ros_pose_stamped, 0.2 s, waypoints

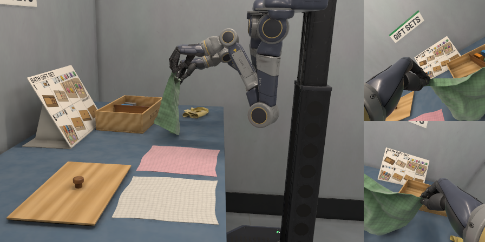R 431 -96 217, 44 32 -84, 89 -24 38, 0, tips 14 48 123, 22 54 127, 2 50 125, -12 47 122, -28 49 109. L 426 101 293, 49 -10 -86, -87 -1 -50, 0, tips 14 -43 124, 22 -48 125, 6 -50 125, -13 -47 122, -28 -49 109. Base. Camera 262 1563 475, 9 -96 -26, -100 -10 2
right_pose: {position: {x: 0.4309, y: -0.0957, z: 0.2169}, orientation: {x: 0.734, y: 0.617, z: 0.282, w: 0.023}}
right_gripper: {position: 0.0000}
right_thumb: {thumb_x: 0.0144, thumb_y: 0.0479, thumb_z: 0.1234}
right_index: {index_x: 0.0220, index_y: 0.0538, index_z: 0.1267}
right_middle: {middle_x: 0.0020, middle_y: 0.0500, middle_z: 0.1251}
right_ring: {ring_x: -0.0125, ring_y: 0.0467, ring_z: 0.1219}
right_little: {little_x: -0.0280, little_y: 0.0489, little_z: 0.1095}
left_pose: {position: {x: 0.4257, y: 0.1006, z: 0.2935}, orientation: {x: -0.679, y: 0.687, z: -0.216, w: 0.146}}
left_gripper: {position: 0.0000}
left_thumb: {thumb_x: 0.0144, thumb_y: -0.0427, thumb_z: 0.1243}
left_index: {index_x: 0.0218, index_y: -0.0476, index_z: 0.1248}
left_middle: {middle_x: 0.0058, middle_y: -0.0498, middle_z: 0.1250}
left_ring: {ring_x: -0.0127, ring_y: -0.0467, ring_z: 0.1217}
left_little: {little_x: -0.0275, little_y: -0.0491, little_z: 0.1087}
base: {forward: 0.0000, left: 0.0000, turn_left: 0.000}

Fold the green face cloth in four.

right_pose: {position: {x: 0.4309, y: -0.0957, z: 0.2169}, orientation: {x: 0.734, y: 0.618, z: 0.282, w: 0.023}}
right_thumb: {thumb_x: 0.0199, thumb_y: 0.0792, thumb_z: 0.1053}
right_index: {index_x: 0.0184, index_y: 0.0306, index_z: 0.1162}
right_middle: {middle_x: 0.0049, middle_y: 0.0401, middle_z: 0.1201}
right_little: {little_x: -0.0279, little_y: 0.0488, little_z: 0.1094}
left_pose: {position: {x: 0.4258, y: 0.1005, z: 0.2935}, orientation: {x: -0.679, y: 0.687, z: -0.216, w: 0.147}}
left_thumb: {thumb_x: 0.0201, thumb_y: -0.0773, thumb_z: 0.1047}
left_index: {index_x: 0.0183, index_y: -0.0287, index_z: 0.1151}
left_middle: {middle_x: 0.0051, middle_y: -0.0397, middle_z: 0.1197}
left_little: {little_x: -0.0276, little_y: -0.0490, little_z: 0.1087}
base: {forward: 0.0000, left: -0.0002, turn_left: 0.000}
